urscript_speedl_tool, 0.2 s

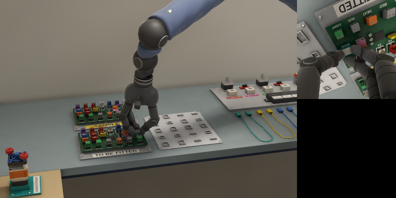R -40 736 1494, -10 98 18, -97 -14 21, 5, tips 0 -15 176, 15 17 177, -15 8 177. Base. Camera 774, 0 39 92, 100 1 0

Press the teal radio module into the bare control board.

speedl(in_tool([-0.002, 0.007, -0.023, 0.00, 0.00, 0.00]), a=5)
rq_move(255)
set_thumb([0.000, -0.007, -0.002])
set_index([0.000, 0.006, 0.000])
set_middle([0.000, 0.000, 0.000])
set_base([0.000, 0.000, 0.00])
